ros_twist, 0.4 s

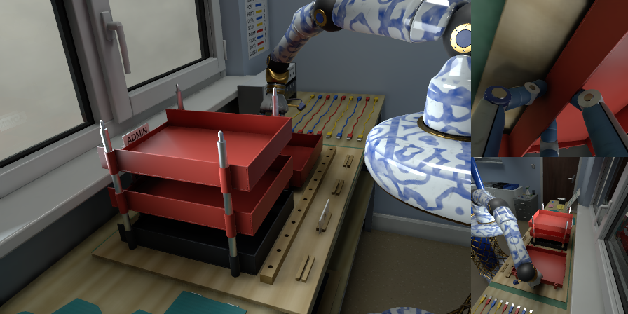R 556 -275 41, 0 36 -93, -1 93 36, 0, tips 0 -11 145, 4 2 145, -5 2 145. Base. Camera 152 784 519, 41 -81 -42, -90 -42 -8

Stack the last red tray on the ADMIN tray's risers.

twist: {linear: {x: 0.001, y: 0.001, z: 0.011}, angular: {x: 0.01, y: -0.01, z: 0.00}}
gripper: {position: 0.040}
thumb: {thumb_x: 0.000, thumb_y: 0.000, thumb_z: 0.000}
index: {index_x: 0.000, index_y: 0.000, index_z: 0.000}
middle: {middle_x: 0.000, middle_y: 0.000, middle_z: 0.000}
cmd_vel: {linear: {x: 0.000, y: 0.000}, angular: {z: 0.000}}
